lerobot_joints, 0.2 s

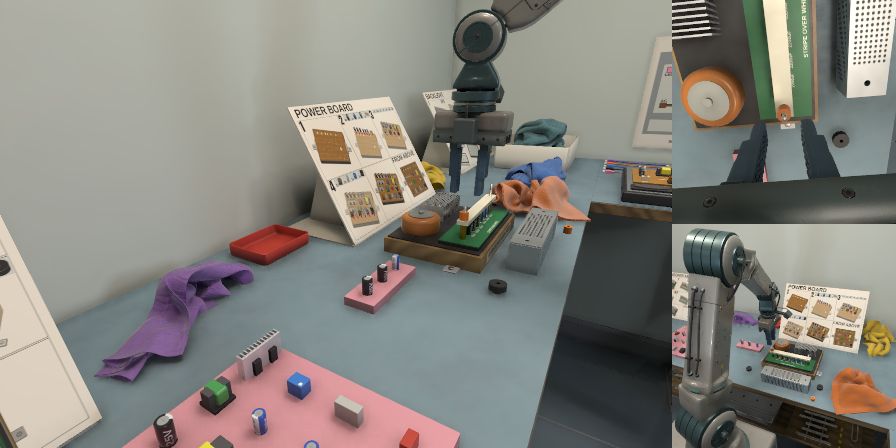R joints 13 16 20 113 -7 51 -79, 496 31 935, 1 0 -100, -100 0 -1, 29. Torso joints 442. Base. Camera 309 660 1105, 56 -76 -35, -81 -58 -4
{"j1.pos": 13.3, "j2.pos": 16.5, "j3.pos": 20.3, "j4.pos": 113.2, "j5.pos": -7.3, "j6.pos": 51.1, "j7.pos": -79.5, "grip.pos": 26, "t1.pos": 442.3, "forward.pos": 0.0, "left.pos": 0.0, "turn_left.pos": 0.0}

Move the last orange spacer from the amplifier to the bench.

{"j1.pos": 12.9, "j2.pos": 18.7, "j3.pos": 19.7, "j4.pos": 114.7, "j5.pos": -8.5, "j6.pos": 47.4, "j7.pos": -78.7, "grip.pos": 26, "t1.pos": 442.2, "forward.pos": 0.0, "left.pos": 0.0, "turn_left.pos": 0.0}
